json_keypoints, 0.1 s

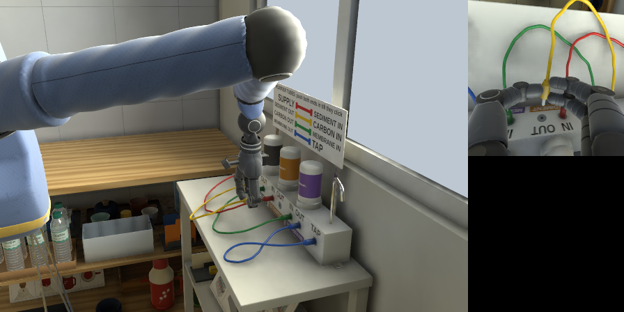R 716 -162 77, 5 14 -99, 22 96 15, 7, tips 0 -16 158, 15 14 160, -15 13 160. Base. Camera 111 -1188 641, 45 83 -33, 88 -48 0
{"arm": {"points": [710.0, -179.1, 195.9, 713.3, -175.4, 75.2, 719.2, -149.4, 79.2], "thumb": [0.0, -15.9, 158.5], "index": [15.2, 13.7, 160.4], "middle": [-15.2, 13.3, 160.1]}, "base": [0.0, 0.0, 0.000]}

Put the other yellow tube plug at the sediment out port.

{"arm": {"points": [740.0, -186.1, 172.1, 740.5, -177.2, 52.0, 743.2, -157.6, 55.1], "thumb": [0.0, -4.6, 151.9], "index": [15.2, 3.6, 155.4], "middle": [-15.2, 3.5, 154.8]}}
